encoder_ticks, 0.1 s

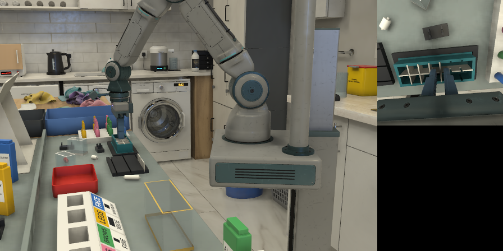R joints -8 30 -20 117 16 35 -47, 498 -67 53, 0 0 -100, 40 -92 1, 13. Torso joints 537. Base. Camera 110 1258 381, 11 -97 -21, -99 -11 -1
1960,2386,1823,3382,2235,2451,1516,13,537,0,0,2048

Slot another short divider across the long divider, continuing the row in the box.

1958,2382,1822,3383,2234,2454,1518,13,537,0,0,2048
